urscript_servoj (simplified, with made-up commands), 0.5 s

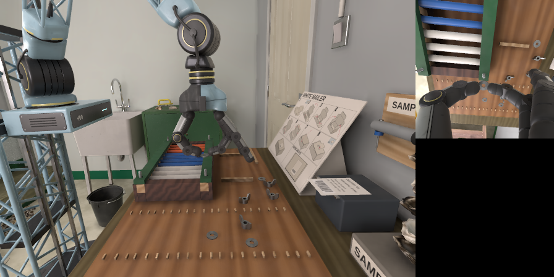R joints 41 34 16 110 -15 38 -14, 604 -298 135, 0 0 -100, 100 -4 0, 14, tips 0 -22 158, 30 100 174, 0 15 160, -30 106 171. Torso joints 566. Camera 596 -820 322, 3 96 -27, 100 -4 -5
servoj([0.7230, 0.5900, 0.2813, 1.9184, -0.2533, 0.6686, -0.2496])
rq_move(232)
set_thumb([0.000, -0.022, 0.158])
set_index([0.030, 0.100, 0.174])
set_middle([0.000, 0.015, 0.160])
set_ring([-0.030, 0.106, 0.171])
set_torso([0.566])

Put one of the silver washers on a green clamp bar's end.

servoj([0.7049, 0.6419, 0.2582, 1.9278, -0.2745, 0.6061, -0.2399])
rq_move(255)
set_thumb([0.000, -0.019, 0.157])
set_index([0.030, 0.101, 0.173])
set_middle([0.000, 0.011, 0.157])
